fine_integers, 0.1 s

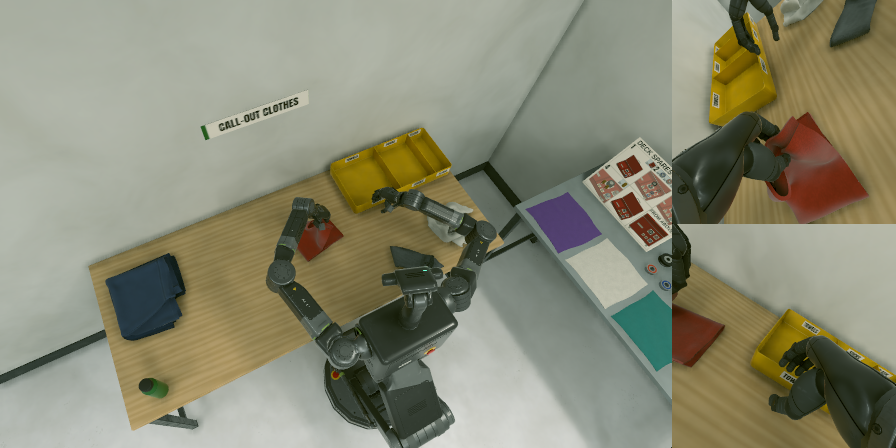R 551 -241 137, 8 22 -97, 99 9 11, 44, tips 14 18 124, 21 77 125, 4 77 125, -13 77 122, -27 79 109. L 578 42 131, -4 20 -98, -18 96 20, 0, tips 12 -45 122, 21 -58 125, 4 -60 126, -13 -53 122, -27 -54 109. Base. Camera -171 412 1736, 40 -24 -88, -46 -89 4
55092,-24060,13744,-20385,-22552,-3339,4406,1440,1752,12431,2143,7662,12517,405,7654,12532,-1272,7703,12194,-2737,7912,10923,57781,4186,13143,2910,-30930,-3164,0,1229,-4481,12178,2108,-5796,12540,407,-5973,12563,-1280,-5252,12180,-2713,-5424,10895,0,0,0

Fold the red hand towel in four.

55088,-24063,13749,-20385,-22558,-3337,4427,1451,1728,12432,2140,7668,12515,408,7660,12528,-1269,7716,12194,-2741,7927,10922,58254,2558,11526,2956,-30832,-3788,0,1955,-7528,10409,1970,-3622,11527,497,-4693,11969,-1259,-5188,12112,-2706,-5467,10897,-3,0,-2
